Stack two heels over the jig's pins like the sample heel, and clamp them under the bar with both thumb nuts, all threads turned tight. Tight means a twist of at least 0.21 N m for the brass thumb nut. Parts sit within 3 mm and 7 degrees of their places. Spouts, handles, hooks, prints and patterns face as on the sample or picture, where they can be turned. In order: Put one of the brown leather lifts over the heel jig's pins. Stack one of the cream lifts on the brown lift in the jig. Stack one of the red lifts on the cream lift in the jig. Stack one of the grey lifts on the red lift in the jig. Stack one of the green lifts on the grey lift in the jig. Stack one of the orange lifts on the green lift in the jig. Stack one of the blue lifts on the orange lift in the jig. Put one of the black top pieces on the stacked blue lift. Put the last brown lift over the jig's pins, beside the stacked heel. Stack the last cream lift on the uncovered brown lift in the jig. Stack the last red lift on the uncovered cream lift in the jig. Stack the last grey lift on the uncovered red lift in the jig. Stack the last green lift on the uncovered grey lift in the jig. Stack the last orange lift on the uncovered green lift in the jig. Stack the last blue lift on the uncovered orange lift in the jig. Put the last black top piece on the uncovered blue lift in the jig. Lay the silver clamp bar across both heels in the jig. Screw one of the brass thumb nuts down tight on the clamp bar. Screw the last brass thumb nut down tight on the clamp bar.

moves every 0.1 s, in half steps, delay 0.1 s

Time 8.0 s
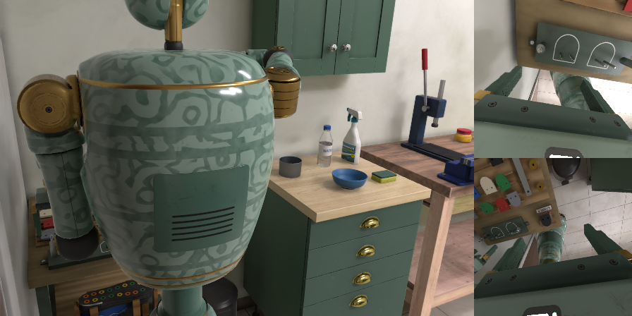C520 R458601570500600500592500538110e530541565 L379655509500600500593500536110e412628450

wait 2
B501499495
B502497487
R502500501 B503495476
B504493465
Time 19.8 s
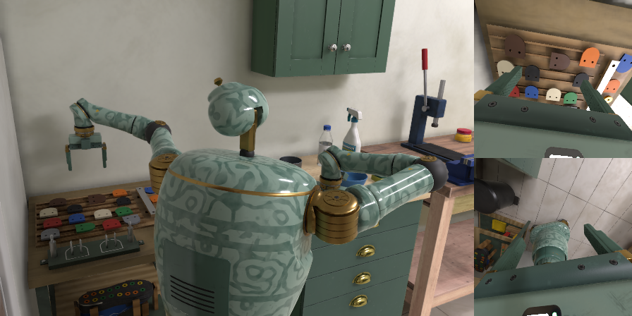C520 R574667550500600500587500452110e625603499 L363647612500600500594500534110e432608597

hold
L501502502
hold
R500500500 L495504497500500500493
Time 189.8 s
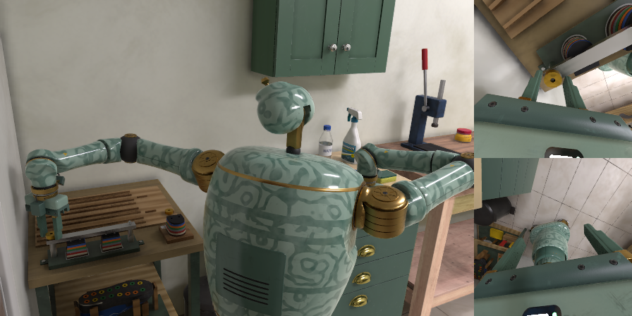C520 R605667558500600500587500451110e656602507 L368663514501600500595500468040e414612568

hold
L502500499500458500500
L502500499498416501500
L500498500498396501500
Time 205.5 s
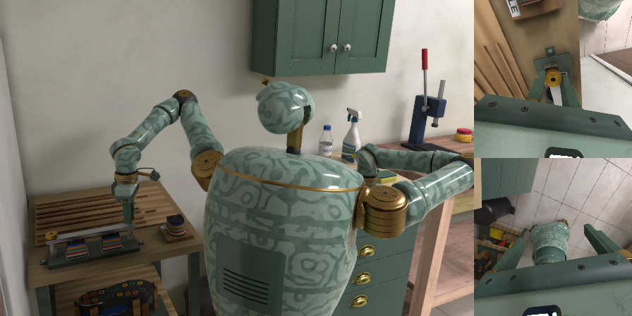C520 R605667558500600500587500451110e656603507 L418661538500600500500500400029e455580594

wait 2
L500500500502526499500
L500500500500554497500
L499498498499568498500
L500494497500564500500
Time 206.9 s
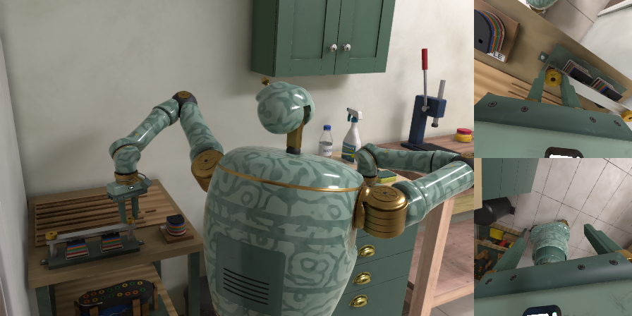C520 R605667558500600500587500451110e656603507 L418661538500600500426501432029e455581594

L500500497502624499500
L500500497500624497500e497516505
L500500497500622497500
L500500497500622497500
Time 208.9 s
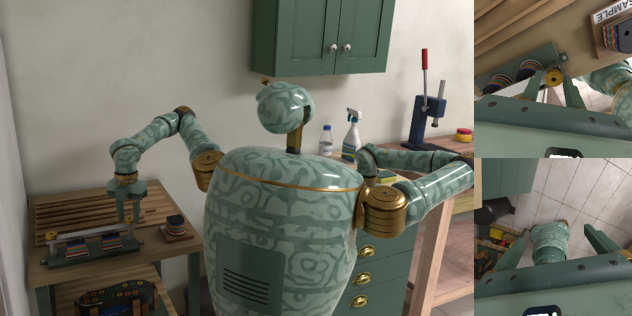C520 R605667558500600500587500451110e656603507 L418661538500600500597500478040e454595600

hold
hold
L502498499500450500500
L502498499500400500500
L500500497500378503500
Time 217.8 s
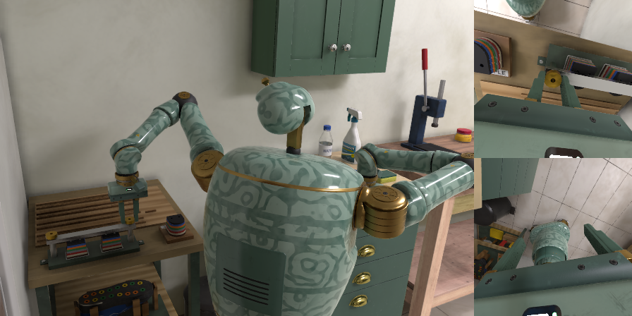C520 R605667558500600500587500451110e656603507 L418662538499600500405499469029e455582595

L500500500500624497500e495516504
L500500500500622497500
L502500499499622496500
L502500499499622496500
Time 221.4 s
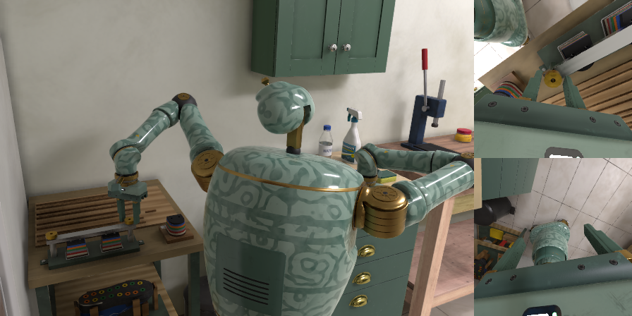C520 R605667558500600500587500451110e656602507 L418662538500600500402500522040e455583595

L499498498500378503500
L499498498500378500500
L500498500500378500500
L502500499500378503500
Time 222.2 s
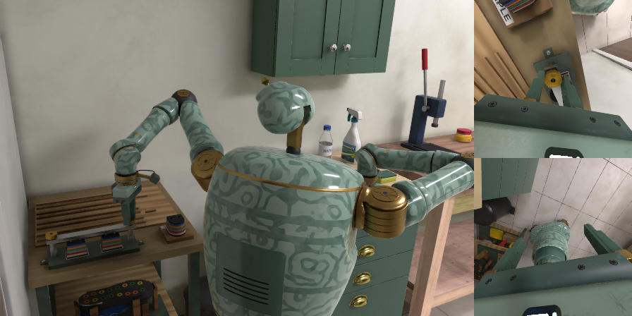C520 R605667558500600500587500451110e656602507 L418662538500600500493500400029e455579594

L500500500500496500500
L500500500500508500500
L500500500500550500494
L500500500500596497500
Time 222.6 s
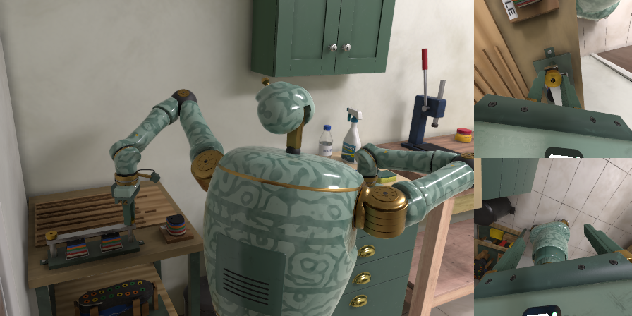C520 R605667558500600500587500451110e656602507 L418662538500600500492500400029e455579593

L500500500500618497500
L499500498500622497500
L500500500500622497500
L500500500500622497500
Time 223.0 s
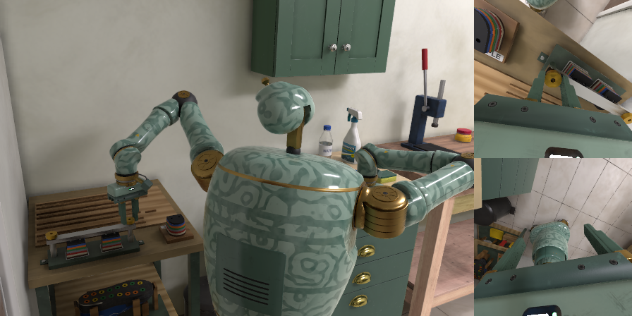C520 R605667558500600500587500451110e656602507 L418662538500600499420500440029e455581594

L500500500502622496500
L500500500502622496500e494516505
L502500499502622496500
L502500499500622497500
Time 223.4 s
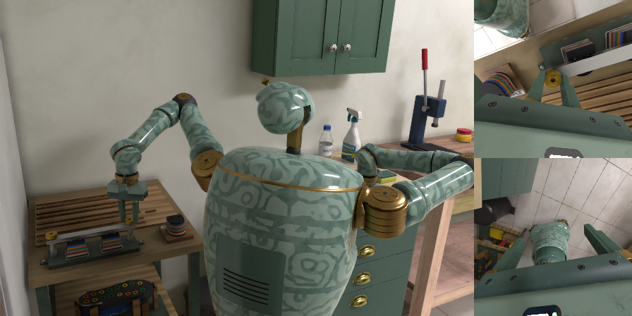C520 R605667558500600500587500451110e656603507 L418662538499600500403499523029e455583595

L502500499499624496500
L502500499499624496500
L502500499499622496500
L502500499499622496500
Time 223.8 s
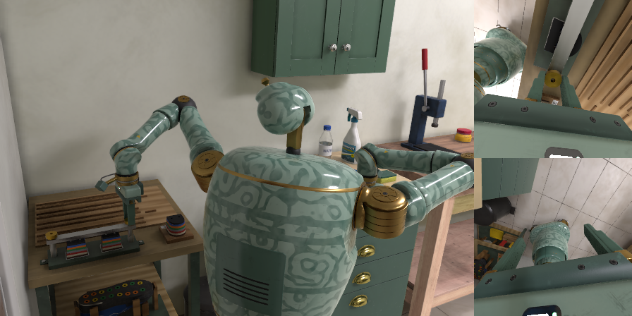C520 R605667558500600500587500451110e656603507 L418662538499600501458499591029e454585596

L502500499497622497500
L502500499499622498500e499522508
L502500499500622497500
L500500497500622497500
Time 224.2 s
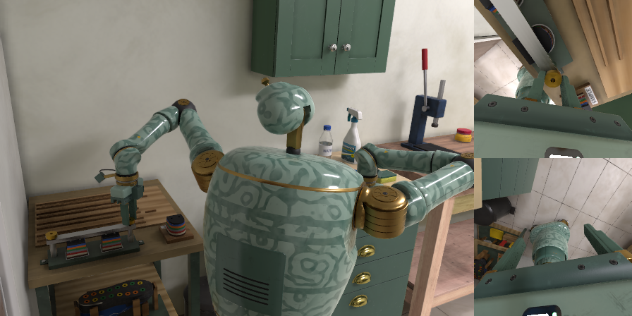C520 R605667558500600500587500451110e656603507 L418662538500600501544500590029e454589598

L500500497500622497500
L502500499499622498500
L502500499500624497500
L502500499500616497511
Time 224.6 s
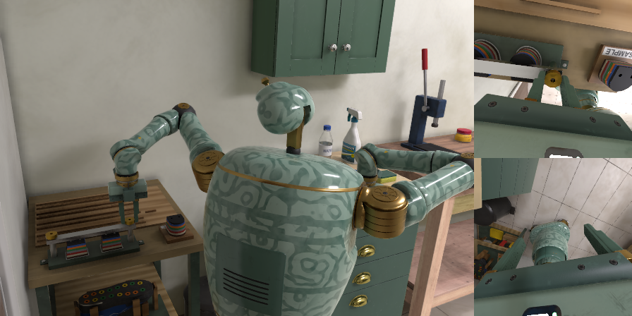C520 R605667558500600500587500451110e656603507 L418662538500600500597500523029e454592599

L500500497499572498500e498522507
L500500497499528498500
hold
hold
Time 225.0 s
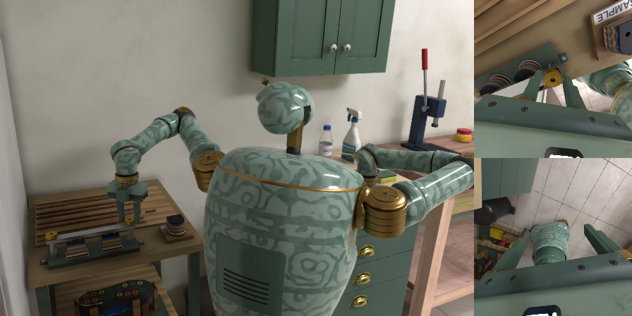C520 R605667558500600500587500451110e656603507 L418662538500600500598500478040e453596600

hold
L500498500500450500500
L500498500500400500500
L500500500500378503500
L499500498498378501500
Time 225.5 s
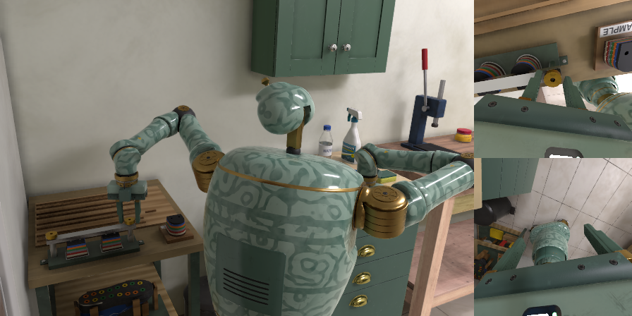C520 R605667558500600500587500451110e656603507 L418662538501600500599499513040e453594599

L499500498498378501500
L499500498500378503500
L500500500500378503500
L500498500501378502500
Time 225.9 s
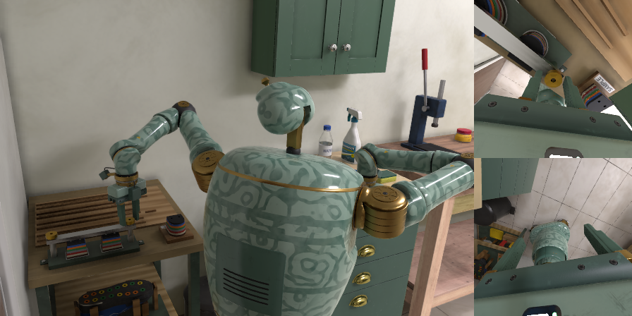C520 R605667558500600500587500451110e656603507 L418663538500600500552500585040e454590598

L500498500500378500500
L500500500498376501500
L500500500498376501500
L502500499500378503500
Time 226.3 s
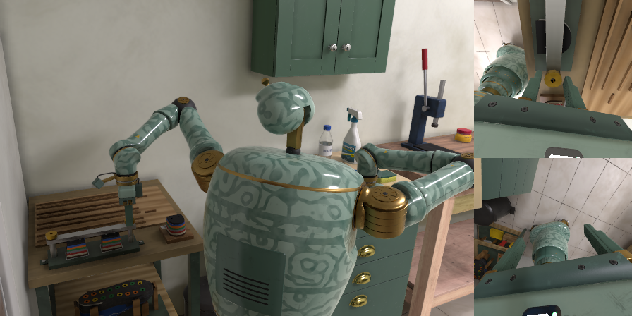C520 R605667558500600500587500451110e656603507 L418662538501600500477500597040e454586597

L499498498500378503500
L499500498500378503500
L500500500500378503500
L500500500500378503500
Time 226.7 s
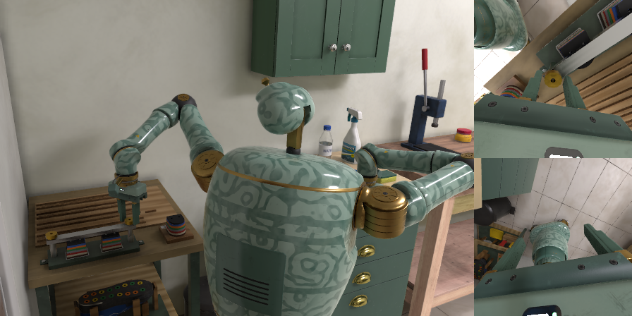C520 R605667558500600500587500451110e656603507 L418662538500600500405500533040e455583595

L500498500501378502500
L499498498500378500500
L499500498498378501500
L500500500498378501500
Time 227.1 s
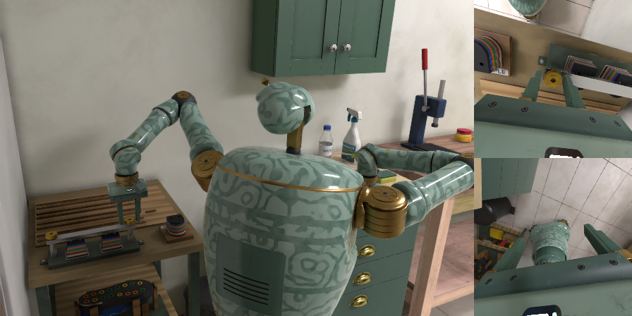C520 R605667558500600500587500451110e656603507 L418662538501600500415501447040e454581594

L500500500500376503500
L500498500500386503484
L500498500498428501500
L500500500500472500500
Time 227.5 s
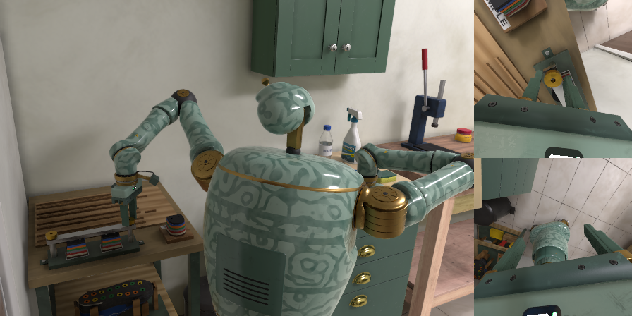C520 R605667558500600500587500451110e656603507 L418662538500600500486500401030e455579593

hold
L500500500500508500494
L500500500500550500500
L500500500500596497500
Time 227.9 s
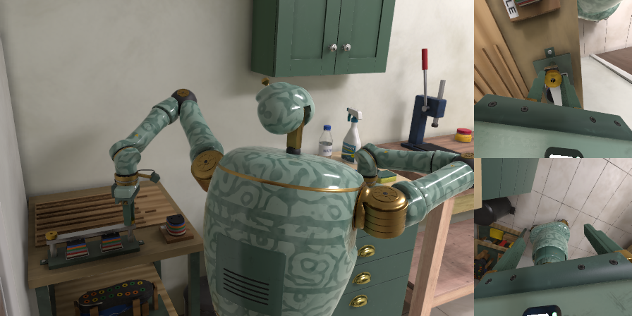C520 R605667558500600500587500451110e656603507 L418662538500600500497500400029e455579593

L500500500500618497500
L500500500500622497500
L500500500500622497500e498514507
L500500500500622497500
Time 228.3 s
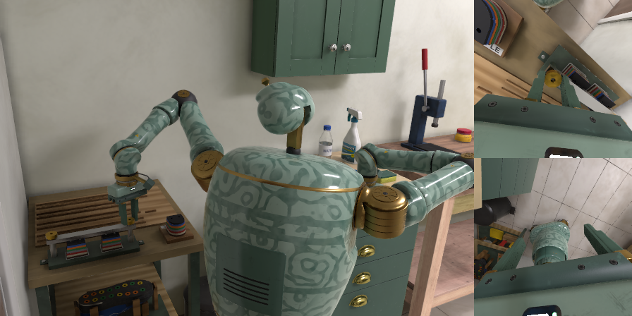C520 R605667558500600500587500451110e656603507 L418662538500600500428500431029e455580594

L500500500502622496500
L500500500502622496500
L500500500502622496500
L500500500500624497500
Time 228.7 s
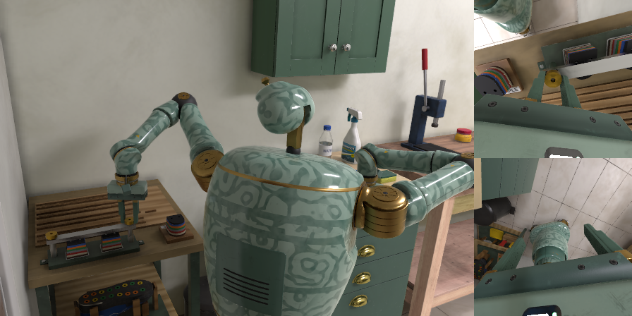C520 R605667558500600500587500451110e655602507 L418662538500600500401500512029e455583595

L500500500500624497500
L500500500499622496500e498518507
L499500498499622496500
L499500498499622496500
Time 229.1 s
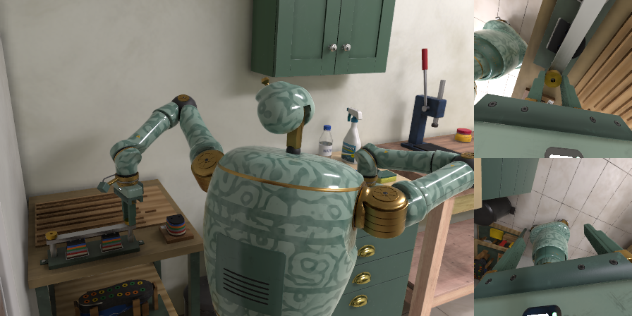C520 R605667558500600500587500451110e656602507 L418663538499600501447499585029e454585596

L499500498499622498500
L499500498499622498500
L500500500499622498500e501526510
L500500500500624497500
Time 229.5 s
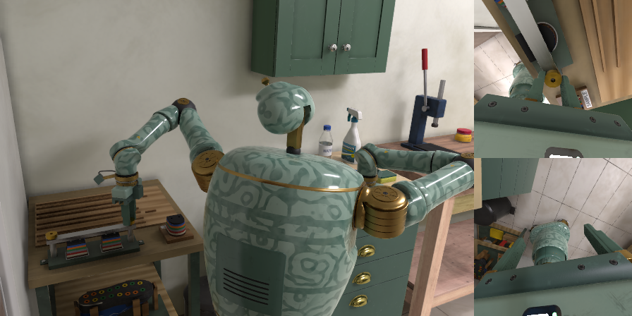C520 R605667558500600500587500451110e656602507 L418663538500600500522500598029e454588597

L500500500500624497500
L499500498500622497500
L499500498500622497500
L500500500500614497511
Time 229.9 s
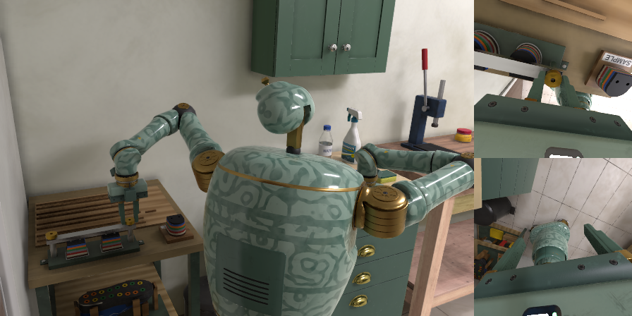C520 R605667558500600500587500451110e656602507 L418663538500600500594500533029e454593599

L500500500500572497500
L502500499500528497500
hold
hold
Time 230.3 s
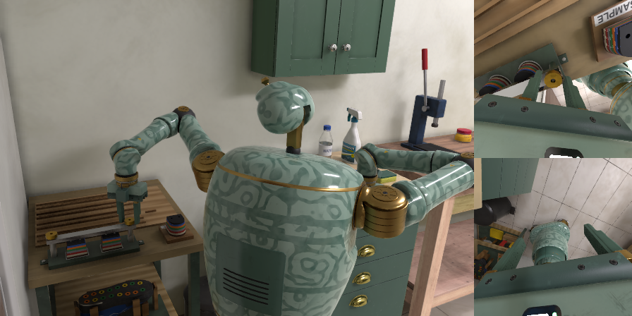C520 R605667558500600500587500451110e655602507 L418663538501600500598499479040e453596600

L499498498
hold
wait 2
L500500500500456503500
L500500500500414503500
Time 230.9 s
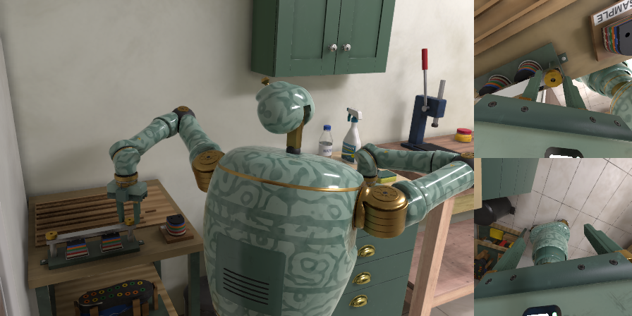C520 R605667558500600500587500451110e655602507 L418663538501600500598499479040e453596600

L500500500501394502500
L499500498500394500500
L499500498500394500500
L500500500498392501500
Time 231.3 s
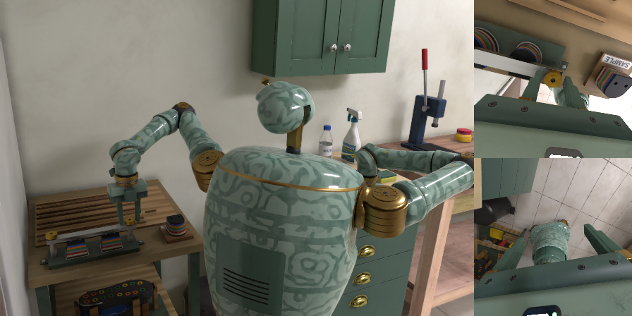C520 R605667558500600500587500451110e655602507 L418663538500600500584499555040e453592599

L502500499498392501500
L500500500500394503500
L499498498500394503500
L500500500501392502500
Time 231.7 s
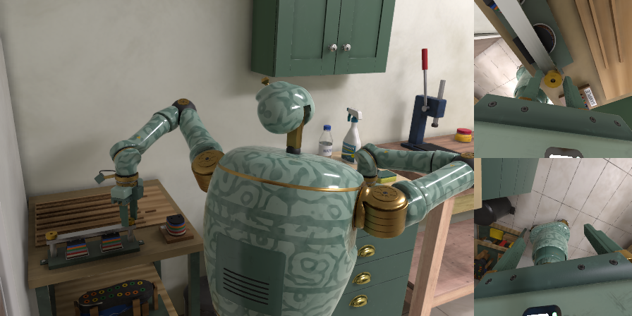C520 R605667558500600500587500451110e655602507 L418663538500600500521500598040e454588598

L500500500500392500500
L500500500500400500484
L499498498498438501500
L499500498501476502500
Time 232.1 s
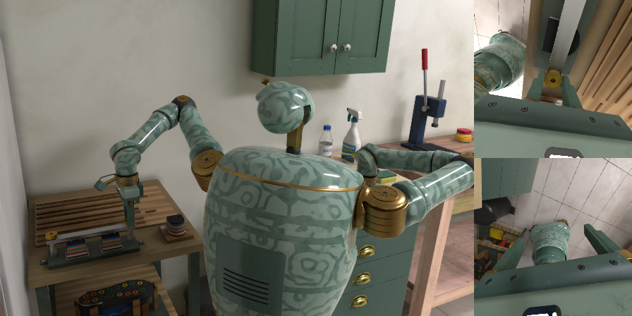C520 R605667558500600500587500451110e655602507 L418663538500600500450500587031e454585596

hold
L499500498500506500492
L499500498500540500500
L499500498499576498500
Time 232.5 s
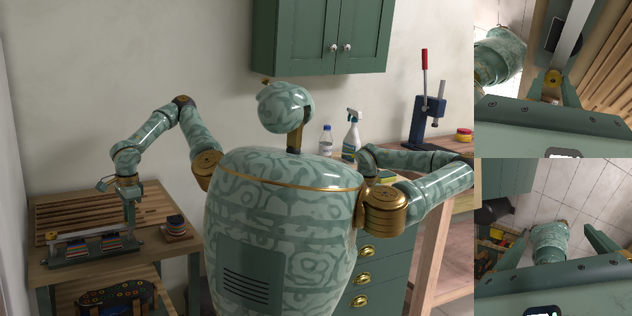C520 R605667558500600500587500451110e656602507 L418663538500600500448500585031e454585596

L499500498499596498500e501516507
L499500498499600498500
L499500498499598498500
L499500498499598498500
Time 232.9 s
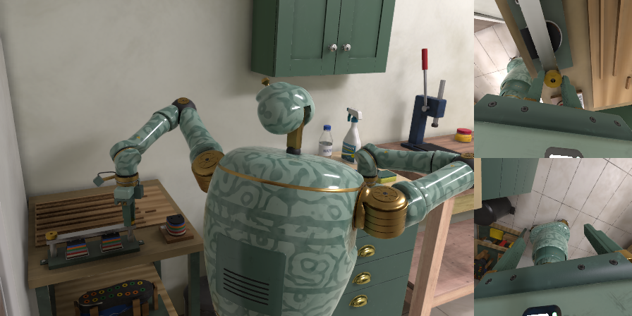C520 R605667558500600500587500451110e656603507 L418663538500600500516500599031e454587597

L499500498499598498500
L499500498499592498500e498522507
L499500498499560498500
hold
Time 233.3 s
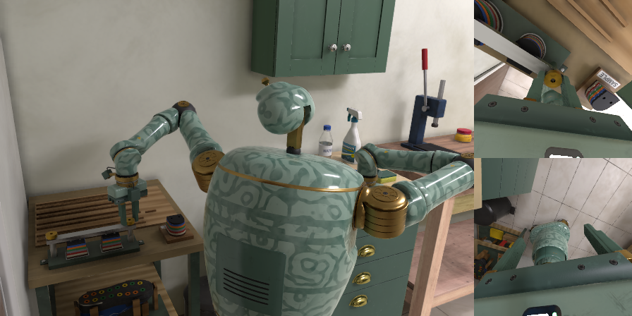C520 R605667558500600500587500451110e656603507 L418663538500600500574500567031e454590598

L500500500500504500500
hold
hold
L499500498500518500500
L499500498500538500500
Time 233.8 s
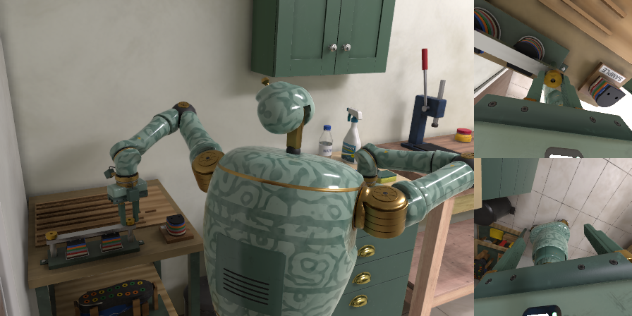C520 R605667558500600500587500451110e656603507 L418663538500600500578500563031e454591599

L499498498502546499500
L500498500502546499500
L500498500500546500500
L500498500500546500500
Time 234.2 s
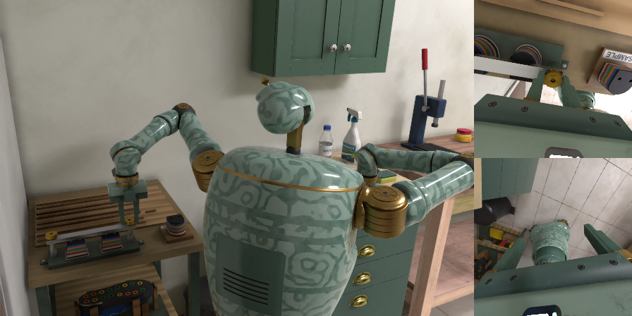C520 R605667558500600500587500451110e656603507 L418663538500600500594500534031e454593599

L500498500500546500500
L500498500500544500500
L500500500500498500500
hold
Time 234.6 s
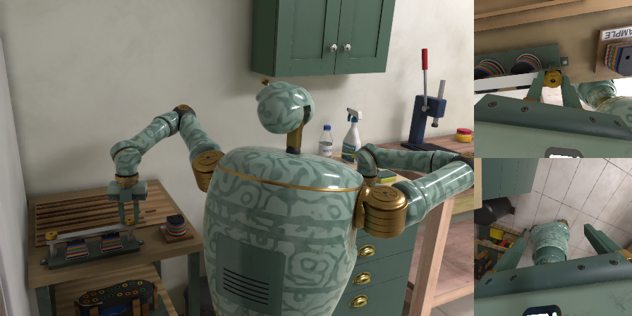C520 R605667558500600500587500451110e656602507 L418663538499600500600501506031e454594599

hold
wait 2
L499500498500502500490
L499500498500504500500
L499500498500508500500
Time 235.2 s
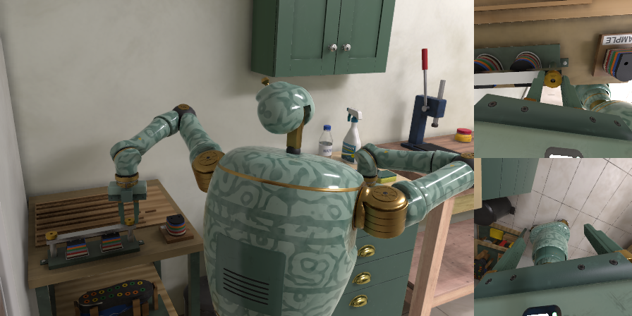C520 R605667558500600500587500451110e656602507 L418663538500600500599500515031e454594599

L500500500500510500500
L500500500500510500500
L500500500500510500500
hold
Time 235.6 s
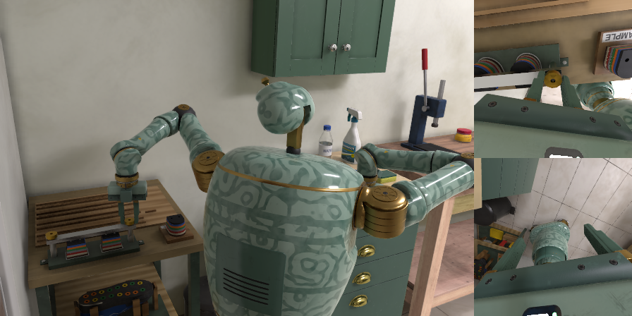C520 R605667558500600500587500451110e656602507 L418663538500600500600500509031e454594599

L500500497
hold
hold
L500500497500514500500
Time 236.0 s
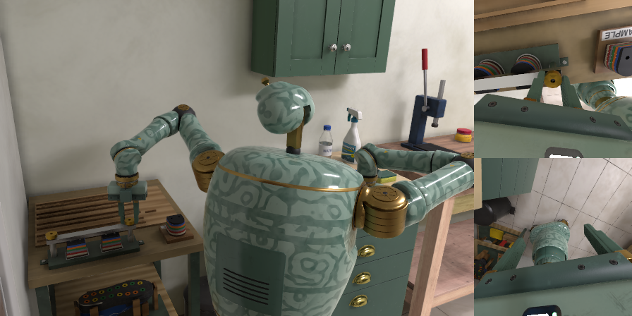C520 R605667558500600500587500451110e656602507 L418663538499600500600500507031e454594599

L500500497500526500500
L500500500500530500500
L500500500500530500500
L500500500500530500500
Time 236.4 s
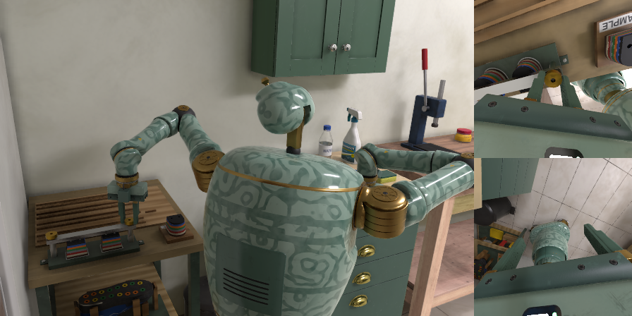C520 R605667558500600500587500451110e656602507 L418663538499600500599501490030e453595600

L500500500500530500500
L500500500500530500500
L500500500500530500500
L500500500500498500500
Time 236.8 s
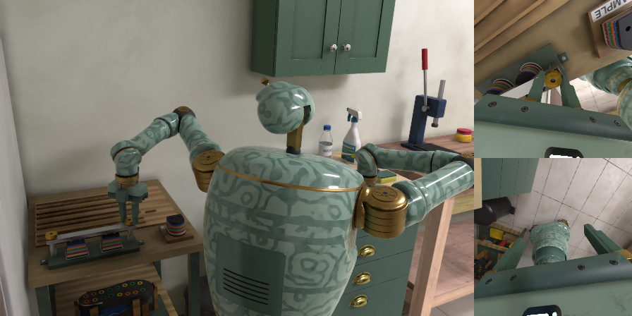C520 R605667558500600500587500451110e656602507 L418663538499600500595501470029e453596600

L500500500500488500500
hold
L500500500500498500504
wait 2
L500500500500502500500
L500500500500508500500
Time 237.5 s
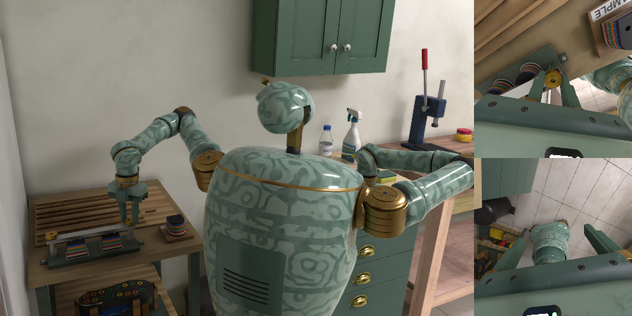C520 R605667558500600500587500451110e656602507 L418663538499600500596501471029e454596600

L500500500500512500500
L500500500500514500500
hold
L499500498500506500500
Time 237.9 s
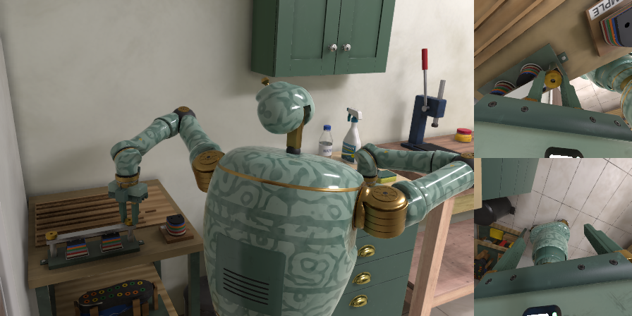C520 R605667558500600500587500451110e656602507 L418663538499600500594501467029e454596600

hold
hold
L500500500500504500515
hold
hold
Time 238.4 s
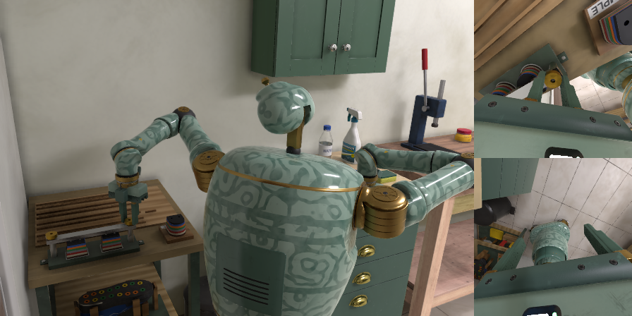C520 R605667558500600500587500451110e656602507 L418663538499600500594501465029e454596600

hold
L499490498
L497468497
L489446494
